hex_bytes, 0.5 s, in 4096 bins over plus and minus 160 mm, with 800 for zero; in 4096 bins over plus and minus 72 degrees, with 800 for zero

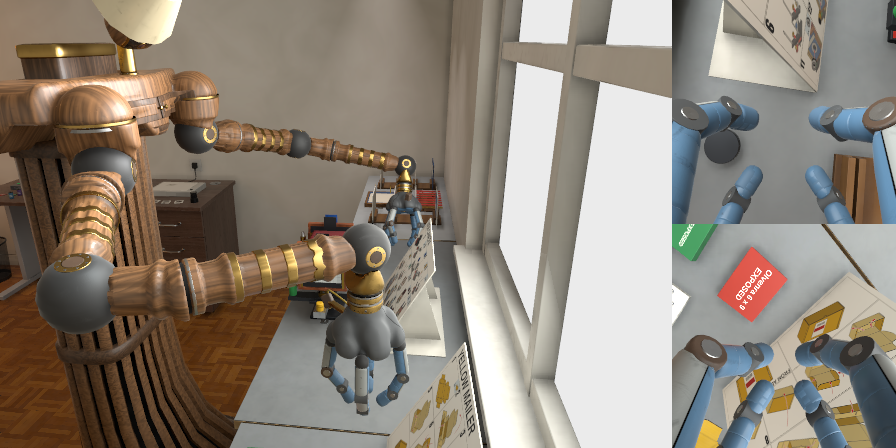R 40 595 741, 0 100 0, 99 0 -15, 36, tips 0 -28 179, 28 0 179, 0 28 179, -28 0 179. L 230 696 1722, -7 88 -48, -68 -39 -62, 71, tips 0 45 179, 45 0 178, 0 -45 178, -45 0 179. Base. Camera 835, -1 34 94, 100 2 0

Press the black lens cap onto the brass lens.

800800800800800800D07800800800800800800800800800800800800A014E891A9BD6D178CA30800800800800800800800800800800800800800800800
